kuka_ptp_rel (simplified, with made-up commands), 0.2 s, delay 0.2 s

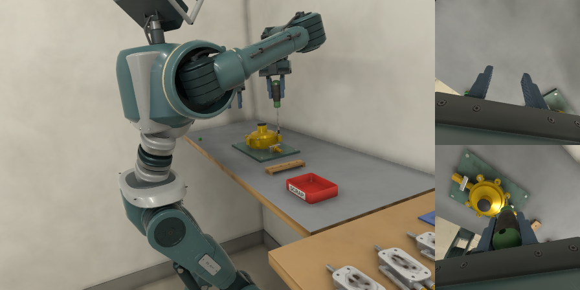R joints 105 7 -93 80 -74 93 -148, 455 29 215, -1 -2 -100, 65 -76 1, 33. L joints 90 65 -88 88 90 -92 53, 483 402 134, 0 0 -100, 50 -87 0, 50. Torso joints 403. Base. Camera -234 -866 380, 41 87 -29, 88 -45 -11

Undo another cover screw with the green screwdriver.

R: PTP_REL {A1 1.05, A2 0.03, A3 -1.41, A4 0.04, A5 1.64, A6 -1.15, A7 23.88}
R: GRIP(0.0)
L: PTP_REL {A1 0.02, A2 0.09, A3 0.02, A4 0.15, A5 0.00, A6 -0.01, A7 0.06}
